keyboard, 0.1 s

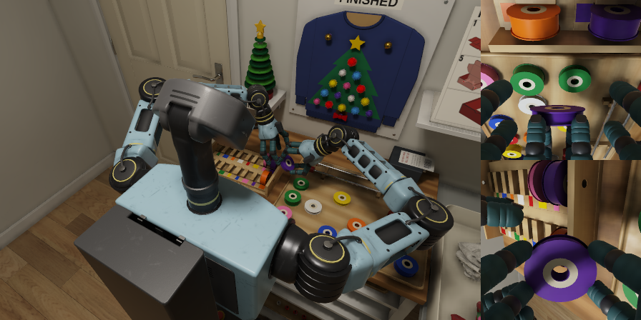R 144 675 740, -61 72 33, 63 69 -35, 41, tips 19 -29 130, 19 28 131, -19 29 131, -19 -30 131. L 106 655 763, 32 93 -17, 48 -1 88, 73, tips 19 45 131, 19 -45 131, -19 -45 132, -19 45 132. Base. Camera 802, -3 66 75, 100 4 0

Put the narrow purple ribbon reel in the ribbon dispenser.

R> a1 r1 x15
